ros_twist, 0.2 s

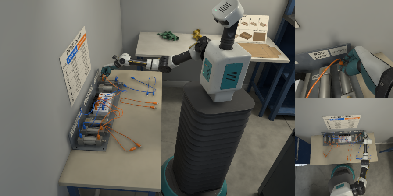R 627 -520 928, 46 46 -76, 71 -70 1, 0, tips 17 37 124, 16 58 126, 6 45 63, -10 43 56, -22 42 50. Base. Camera 607 956 1864, -17 -77 -61, -98 20 2

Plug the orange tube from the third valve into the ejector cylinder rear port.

twist: {linear: {x: -0.001, y: 0.003, z: -0.002}, angular: {x: 0.00, y: 0.00, z: 0.00}}
gripper: {position: 0.000}
thumb: {thumb_x: 0.000, thumb_y: 0.006, thumb_z: -0.005}
index: {index_x: 0.000, index_y: -0.010, index_z: -0.010}
middle: {middle_x: 0.000, middle_y: 0.000, middle_z: 0.000}
ring: {ring_x: 0.000, ring_y: 0.000, ring_z: 0.000}
little: {little_x: 0.000, little_y: 0.000, little_z: 0.000}
cmd_vel: {linear: {x: 0.000, y: 0.000}, angular: {z: 0.00}}
